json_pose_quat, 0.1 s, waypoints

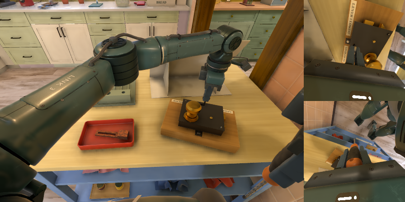R 255 -121 265, -1 -1 -100, -83 55 0, 33. L 562 -25 119, 0 1 -100, -100 -4 0, 5. Base. Head 19 42. Camera 108 28 468, 70 25 -67, 33 -94 0
{"right": {"position": [0.255, -0.121, 0.265], "rotation": [0.004, 0.472, -0.881, 0.002], "gripper": 0.033}, "left": {"position": [0.562, -0.025, 0.119], "rotation": [0.005, -0.721, 0.692, 0.003], "gripper": 0.005}, "base": [0.000, 0.000, 0.000], "head": [0.340, 0.733]}

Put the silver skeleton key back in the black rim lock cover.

{"right": {"position": [0.256, -0.121, 0.265], "gripper": 0.000}, "left": {"gripper": 0.029}, "head": [0.338, 0.732]}
